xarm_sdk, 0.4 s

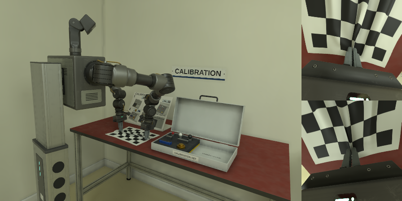R 498 -134 14, -1 11 -99, 99 13 1, 4. L 463 126 14, 2 -11 -99, -99 -13 -1, 3. Base. Camera -487 -1126 553, 70 69 -19, 70 -71 3
right.set_servo_cartesian([497.6, -133.5, 14.4, 179.5, -6.1, 97.5])
right.set_gripper_position(32)
left.set_servo_cartesian([463.3, 126.1, 14.5, -179.5, -6.2, -82.7])
left.set_gripper_position(20)
base.move(0.0, 0.0, 0.0)

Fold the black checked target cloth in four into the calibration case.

right.set_servo_cartesian([501.2, -134.0, 45.5, 180.0, -6.0, 98.3])
right.set_gripper_position(45)
left.set_servo_cartesian([461.1, 127.6, 45.5, -180.2, -5.9, -81.3])
left.set_gripper_position(0)
